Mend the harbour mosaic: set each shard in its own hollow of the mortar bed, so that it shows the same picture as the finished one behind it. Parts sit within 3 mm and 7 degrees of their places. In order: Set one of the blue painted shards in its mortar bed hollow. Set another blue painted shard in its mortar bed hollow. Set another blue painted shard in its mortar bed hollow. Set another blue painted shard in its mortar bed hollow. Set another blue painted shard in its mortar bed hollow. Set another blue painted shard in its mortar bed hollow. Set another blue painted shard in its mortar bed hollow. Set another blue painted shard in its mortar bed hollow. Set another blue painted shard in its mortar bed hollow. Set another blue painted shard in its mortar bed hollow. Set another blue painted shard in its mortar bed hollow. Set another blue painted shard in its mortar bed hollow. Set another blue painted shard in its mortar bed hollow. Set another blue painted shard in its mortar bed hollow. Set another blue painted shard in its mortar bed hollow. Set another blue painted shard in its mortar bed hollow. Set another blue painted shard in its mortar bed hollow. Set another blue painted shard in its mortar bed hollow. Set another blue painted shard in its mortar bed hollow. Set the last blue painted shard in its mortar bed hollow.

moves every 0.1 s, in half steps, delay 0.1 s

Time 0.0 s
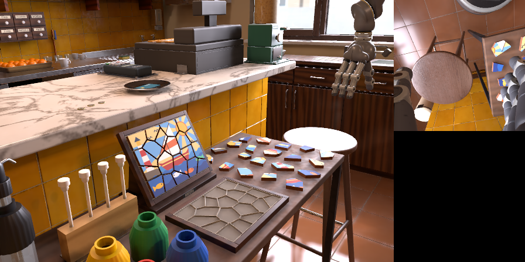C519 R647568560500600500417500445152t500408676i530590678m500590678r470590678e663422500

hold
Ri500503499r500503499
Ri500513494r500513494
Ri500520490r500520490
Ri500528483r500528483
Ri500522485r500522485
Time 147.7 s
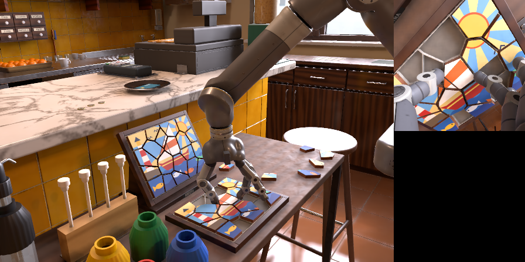C519 R515617457509600501599491508050t500461676i530595676m500535678r470595676e581484435

Ri500507497m500504500r500507497
Rt500498500i500518490r500517491
Rt500498500i500520489m500502500r500517490
Ri500518488r500512492
Ri500513490r500513490
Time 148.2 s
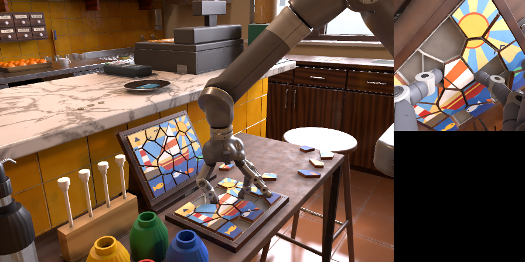C519 R515617457509600501599491508057t500458676i530613666m500539678r470611668e581484435

Ri500506495r500513489
Ri500504497
Ri500505496r500508493
R500492500i500505495r500505496
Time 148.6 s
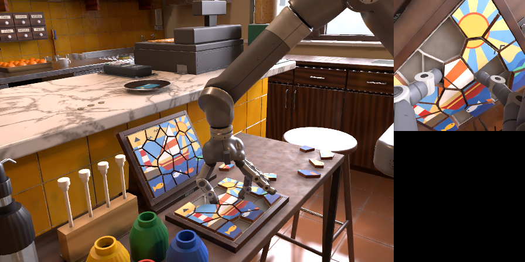C519 R515617457509600501599491508058t500458676i530620661m500540678r470619662e581484435

R500484500i500504496r500505496
R502480502i500504496
R506480504500498500500t500495500m500505500
R519480513500492502500t500494500m500506500
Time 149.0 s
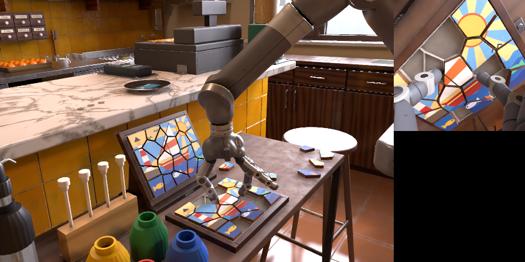C519 R515614457509600501599491508059t500458676i530621660m500540678r470624658e583482435

R534482527500486502500
R555486546500478500500
R574492560500472500500
R593496573498464502500i500505496r500502498
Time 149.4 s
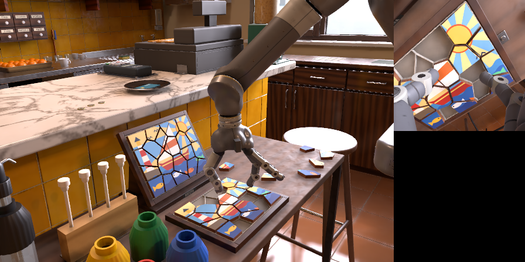C519 R525610465508600502597492521069t500453676i530621660m500545678r470623659e590474441

R606498584498458502500
R612500589500458502500i500503497
R612500589500456502500
R612500589500456500500r500503497
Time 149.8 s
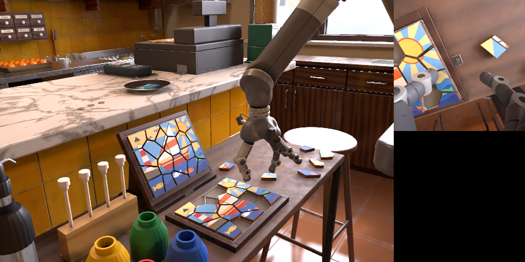C519 R545610480505600503588495547069t500452676i530625657m500545678r470623659e600466450

R611500591500456500500
R613500591498456500500
R611500591498456500500
R606502586498458500500
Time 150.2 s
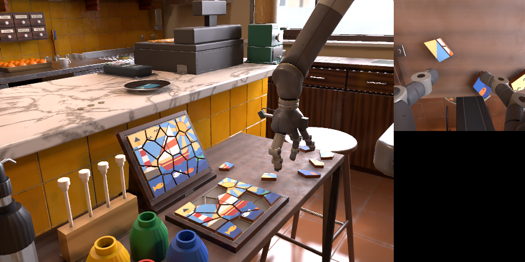C519 R573610502502600502564497577070t500452676i530625657m500545678r470622659e615459467

R598504580500460500500
R594506577500462500500
R595508575500464500500
R591512573500466500500
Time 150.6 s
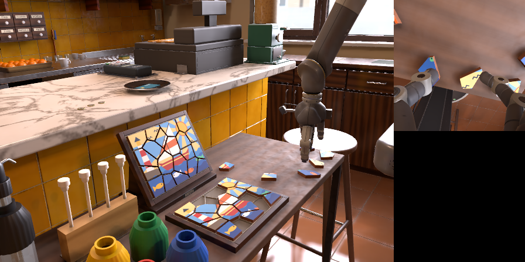C519 R592611518500600501541499591070t500452676i530625657m500545678r470622659e622457474

R585514569498466498500
R574514560498470498500
R555512546500478498500
R536510529500486500500
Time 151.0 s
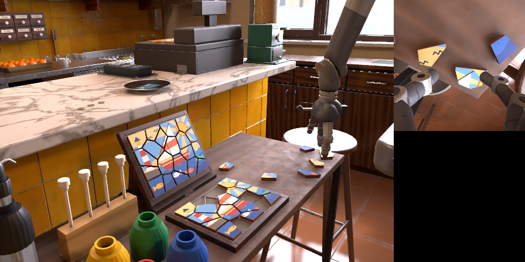C519 R611614532499600500517501599070t500452676i530625657m500545678r470622659e627459486

R519508515
R508506507502498498500
hold
hold
